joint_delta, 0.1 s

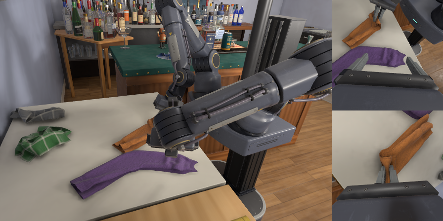R joints -23 45 20 124 -88 48 33, 390 -17 805, 43 -7 -90, 89 -14 44, 10. L joints 40 42 39 85 -9 81 -116, 441 223 888, -32 -59 -74, -88 48 -1, 110. Torso joints 444. Base. Camera 685 681 1301, -37 -79 -49, -91 40 4

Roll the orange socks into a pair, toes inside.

R504504497497494495501495
